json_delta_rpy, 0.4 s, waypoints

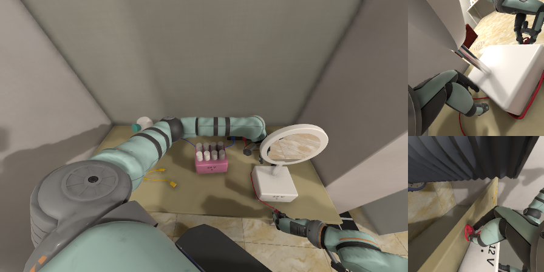R 352 -67 821, 54 33 -78, -51 86 0, 0, tips 9 32 104, 13 50 107, 5 38 53. L 505 31 867, -1 0 -100, -28 96 0, 18, tips 13 -18 104, 13 -61 105, 6 -37 62. Base. Head 35 42. Camera 120 49 1384, 53 43 -73, 57 -82 -6

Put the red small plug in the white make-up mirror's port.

{"right": {"position": {"x": 10.1, "y": -20.3, "z": -2.5}, "rotation": {"roll": -0.2, "pitch": 0.0, "yaw": -0.2}, "thumb": {"thumb_x": 6.6, "thumb_y": 32.8, "thumb_z": -18.7}, "index": {"index_x": 7.9, "index_y": -38.8, "index_z": -24.1}, "middle": {"middle_x": -0.1, "middle_y": -0.6, "middle_z": -0.4}}, "left": {"position": {"x": -2.2, "y": -1.5, "z": -0.6}, "rotation": {"roll": 0.1, "pitch": 0.0, "yaw": -0.5}, "grip": 0.22, "thumb": {"thumb_x": 0.1, "thumb_y": -0.1, "thumb_z": 0.0}, "index": {"index_x": 1.7, "index_y": 0.4, "index_z": 0.1}, "middle": {"middle_x": 0.0, "middle_y": 0.0, "middle_z": -0.3}}, "head": {"pan": -0.1, "tilt": 0.1}}
